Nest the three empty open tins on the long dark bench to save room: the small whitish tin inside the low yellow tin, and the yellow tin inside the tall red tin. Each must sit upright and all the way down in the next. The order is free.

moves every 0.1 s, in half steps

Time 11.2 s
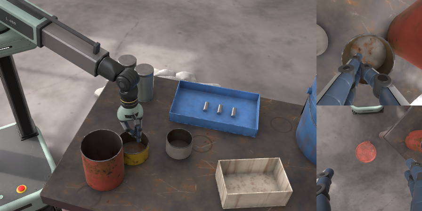C543 R383661405500600500588500548126t500425646i512574647m488574647e366607422 L482744473504599489405500468000t500482643i512478658m488478658e458678492

L512546504t500484485
L515540505t500484485
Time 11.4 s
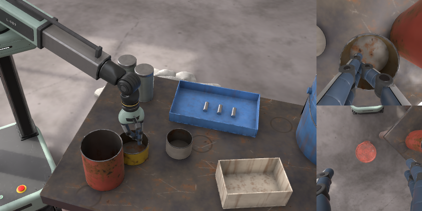C543 R383661405500600500588500548126t500425646i512574647m488574647e366607422 L483748474504599489405500468000t500482643i512479658m488478658e460681492

L515536505t500483484i500508499m500504500
L515532505t500484484
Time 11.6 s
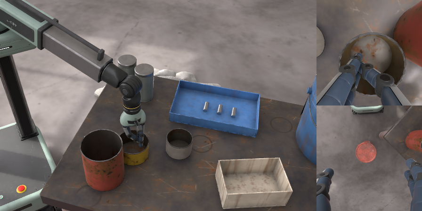C543 R383661405500600500588500548126t500425646i512574647m488574647e366607422 L484752474503599490405500468000t500483642i512479658m488479658e461684492

Li500507499
L505510502t500484484
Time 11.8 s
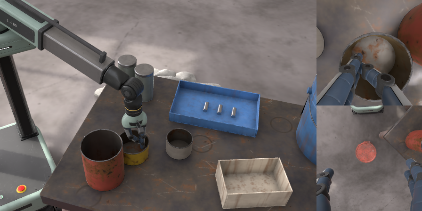C543 R383661405500600500588500548126t500425646i512574647m488574647e366607422 L485754474503599489405500468000t500482642i512479658m488479658e462686493

Lm500502500
hold
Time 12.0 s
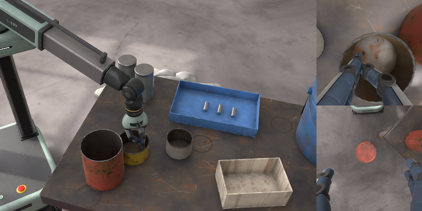C543 R383661405500600500588500548126t500425646i512574647m488574647e366607422 L486755475504599489405500468000t500483641i512480658m488479658e462687493

Lt500484484i500506499
Lt500483486i500499500
Lt500500496i500490500m500490500
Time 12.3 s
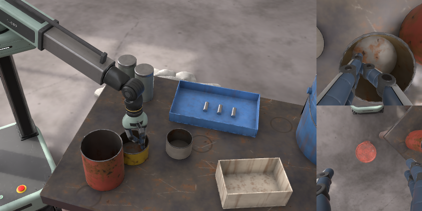C543 R383661405500600500588500548126t500425646i512574647m488574647e366607422 L486755475504599489405500468000t500483641i512479657m488478658e462687493

Lt500512500m500491500
Lt500512501i500491500m500491500
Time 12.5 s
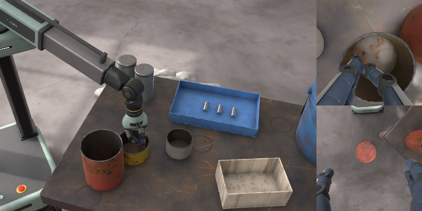C543 R383661405500600500588500548126t500425646i512574647m488574647e366607422 L486755475504599489405500468000t500484641i512478658m488476658e462687493

Lt500515504m500491500
Lt500526510i500492500
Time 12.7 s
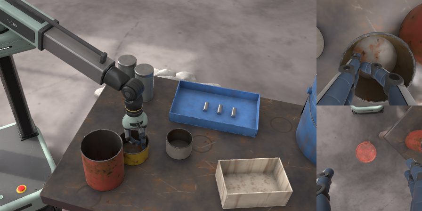C543 R383661405500600500588500548126t500425646i512574647m488574647e366607422 L486755475504599489405500468003t500495642i512476658m488473658e462687493

Lt500526509i500492500m500492500
Lt500527507i500492500m500492500
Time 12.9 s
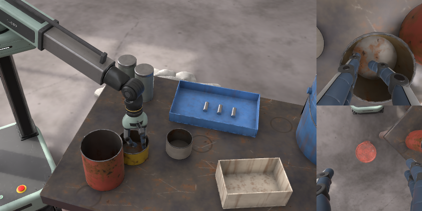C543 R383661405500600500588500548126t500425646i512574647m488574647e366607422 L486755475504599489405500468022t500511649i512474658m488470658e462687493

Lt500528504i500492500m500492500
Lt500528502i500492500m500493500
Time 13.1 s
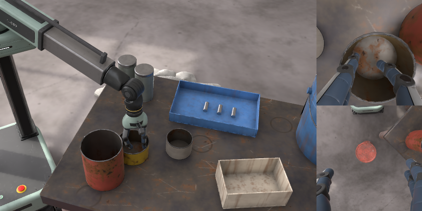C543 R383661405500600500588500548126t500425646i512574647m488574647e366607422 L486755475504599489405500468036t500522652i512473658m488467658e462687493

Lt500526500m500493499
Lt500524497i500493500m500493499
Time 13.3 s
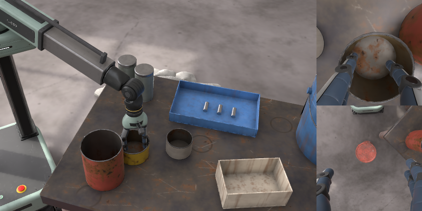C543 R383661405500600500588500548126t500425646i512574647m488574647e366607422 L486755475504599489405500468061t500544653i512469658m488463658e462687493

Lt500521495i500493500m500493499
Lt500521494i500493500m500487498
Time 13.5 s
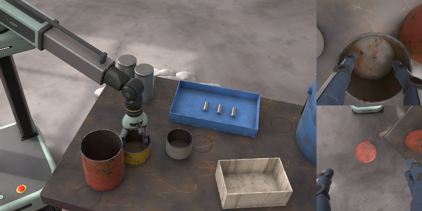C543 R383661405500600500588500548126t500425646i512574647m488574647e366607422 L486755475504599490405500468073t500554652i512466658m488462657e462687493

Lt500521494i500493499m500484498
Lt500521493i500493499
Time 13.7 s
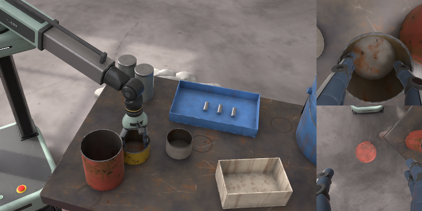C543 R383661405500600500588500548126t500425646i512574647m488574647e366607422 L486755475504599490405500468074t500556651i512465658m488464657e462687493

Li500493499
L497498499t500521493i500488499
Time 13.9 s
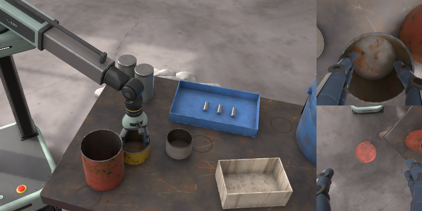C543 R383661405500600500588500548126t500425646i512574647m488574647e366607422 L486755475504599490405500468075t500557650i512466657m488463658e462687493

Li500484498m500484498
Li500482498m500486498
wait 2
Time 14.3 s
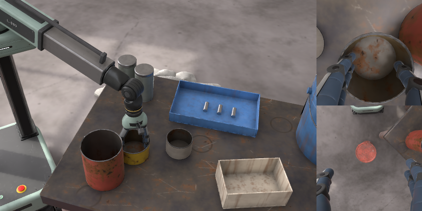C543 R383661405500600500588500548126t500425646i512574647m488574647e366607422 L485755475504599490405500468075t500556651i512466657m488463657e462687493

L502480506
L508456510
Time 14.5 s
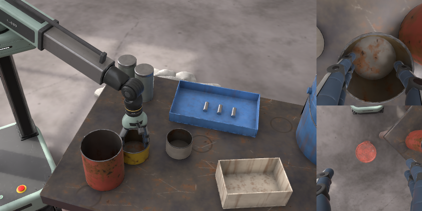C543 R383661405500600500588500548126t500425646i512574647m488574647e366607422 L485754475504599490405500468075t500556651i512466657m488463657e462686493

L509422512
L507394508
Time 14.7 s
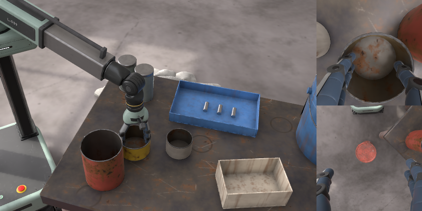C543 R383661405500600500588500548126t500425646i512574647m488574647e366607422 L487747476504599489405500468075t500556651i512466657m488463657e463682494

L504376505
L503366503
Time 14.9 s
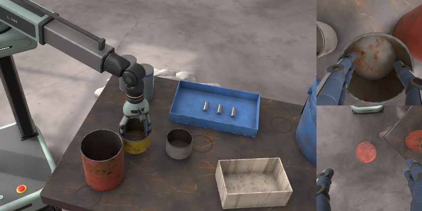C543 R383661405500600500588500548126t500425646i512574647m488574647e366607422 L487738476504599489405500468075t500556651i512466657m488463657e463674494

L503362503
L503360503
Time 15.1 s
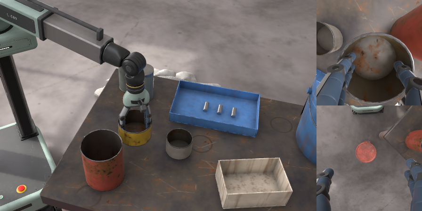C543 R383661405500600500588500548126t500425646i512574647m488574647e366607422 L487727476504599489405500468075t500556651i512466657m488463657e463665495

L502360499
L498368490
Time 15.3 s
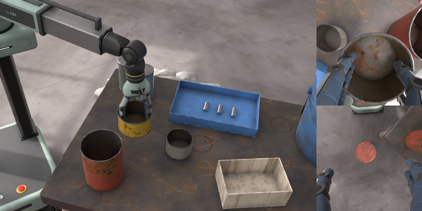C543 R383661405500600500588500548126t500425646i512574647m488574647e366607422 L487718477504599489405500468075t500556651i512466657m488463657e463656495

L489396459
L481428430
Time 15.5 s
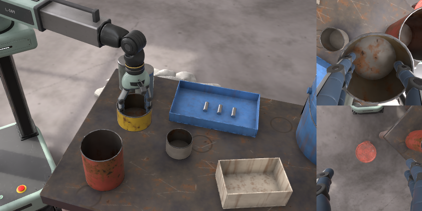C543 R383661405500600500588500548126t500425646i512574647m488574647e366607422 L487707474504599489405500468075t500556651i512466657m488463657e463648493

L479460420498498501500
L483480430498498501500
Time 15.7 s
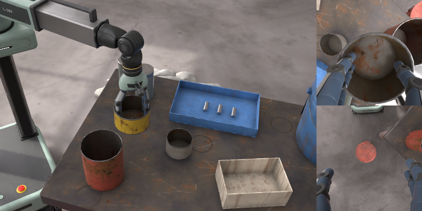C543 R383661405500600500588500548126t500425646i512574647m488574647e366607422 L486705468504599489405500468075t500556651i512466657m488463657e462645488

L487492454
hold
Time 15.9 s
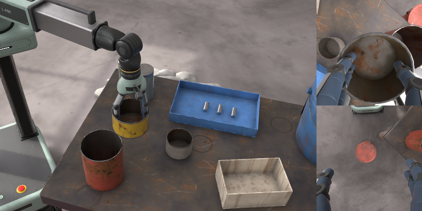C543 R383661405500600500588500548126t500425646i512574647m488574647e366607422 L484704463503599489405500468075t500556651i512466657m488463657e461644484

hold
hold
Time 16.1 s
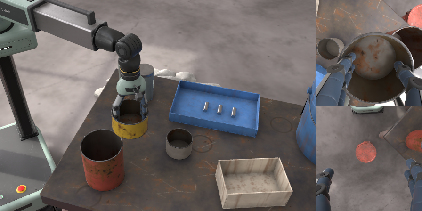C543 R383661405500600500588500548126t500425646i512574647m488574647e366607422 L484704462503599489405500467075t500556651i512466657m488463657e461644483

hold
hold
L479500489
